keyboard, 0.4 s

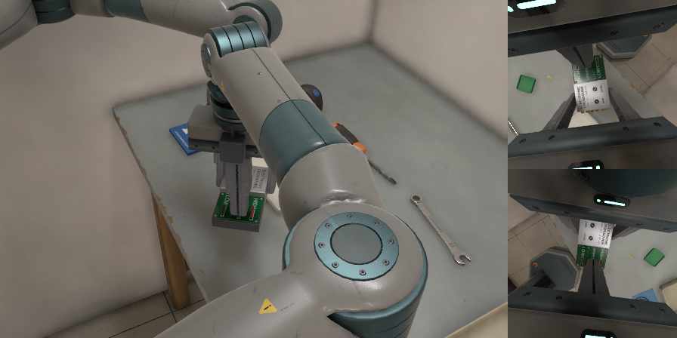R -20 571 558, 0 100 -1, 98 0 -17, 2. L -11 592 634, -5 97 -26, -98 0 18, 75. Camera 713, 0 66 75, 100 0 0

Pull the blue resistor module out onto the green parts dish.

R> d1 r6 x1 L> x10
